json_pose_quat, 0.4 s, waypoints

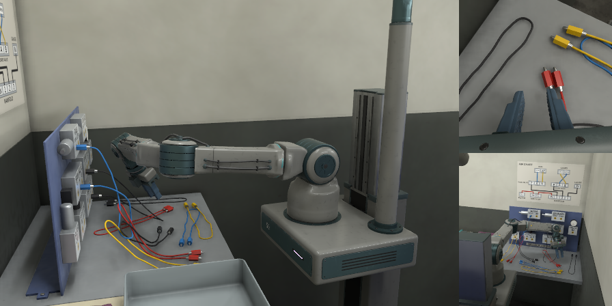R 455 -416 64, -43 -24 -87, -50 87 0, 28. Base. Camera 648 1034 555, -30 -92 -23, -95 31 -1
{"arm": {"position": [0.455, -0.416, 0.064], "rotation": [0.246, 0.248, -0.935, 0.065], "gripper": 0.028}, "base": [0.000, 0.000, 0.000]}

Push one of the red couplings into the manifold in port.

{"arm": {"position": [0.452, -0.399, 0.022], "rotation": [0.162, 0.339, -0.925, 0.061]}}
